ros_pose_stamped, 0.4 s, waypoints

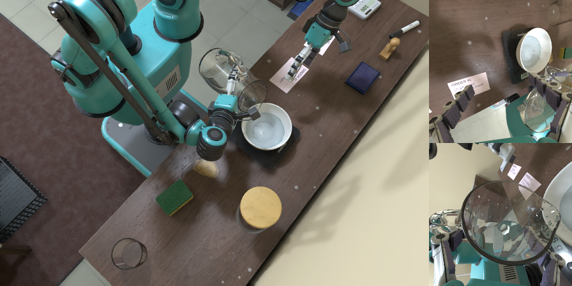R 366 101 944, -32 87 -37, 32 -27 -91, 104. L 472 244 939, 0 -42 -91, 0 -91 42, 116. Camera 625 -315 1760, -22 26 -94, 76 65 0
right_pose: {position: {x: 0.3662, y: 0.1013, z: 0.9445}, orientation: {x: -0.796, y: -0.231, z: 0.041, w: 0.558}}
right_gripper: {position: 0.1037}
left_pose: {position: {x: 0.4722, y: 0.2442, z: 0.9392}, orientation: {x: 0.977, y: 0.000, z: -0.002, w: 0.215}}
left_gripper: {position: 0.1158}

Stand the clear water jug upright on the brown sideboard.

right_pose: {position: {x: 0.3444, y: 0.0719, z: 0.9704}, orientation: {x: -0.835, y: -0.255, z: -0.071, w: 0.482}}
right_gripper: {position: 0.0940}
left_pose: {position: {x: 0.4720, y: 0.2440, z: 0.9395}, orientation: {x: 0.977, y: 0.000, z: -0.001, w: 0.215}}
